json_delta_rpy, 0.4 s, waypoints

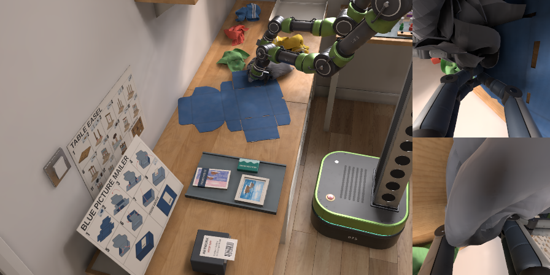R 645 -198 32, 20 63 -75, -49 73 48, 0, tips 0 -11 146, 12 -1 144, -12 2 147. L 656 -103 41, 45 -59 -67, 5 77 -64, 0, tips 0 1 143, 12 -5 147, -12 -4 147. Base. Camera 186 1494 1221, 31 -65 -70, -93 -35 -10

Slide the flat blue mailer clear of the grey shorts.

{"right": {"position": {"x": -2.1, "y": 2.6, "z": -6.8}, "rotation": {"roll": 0.0, "pitch": 0.1, "yaw": 0.0}, "thumb": {"thumb_x": 0.0, "thumb_y": 25.4, "thumb_z": -14.0}, "index": {"index_x": 0.0, "index_y": -14.3, "index_z": -7.0}, "middle": {"middle_x": 0.0, "middle_y": -18.9, "middle_z": -10.5}}, "left": {"position": {"x": -0.2, "y": -0.2, "z": -24.9}, "rotation": {"roll": 0.0, "pitch": 0.1, "yaw": 0.1}, "thumb": {"thumb_x": 0.0, "thumb_y": 2.4, "thumb_z": 1.6}, "index": {"index_x": 0.0, "index_y": 1.9, "index_z": -0.9}, "middle": {"middle_x": 0.0, "middle_y": 1.2, "middle_z": -1.1}}}
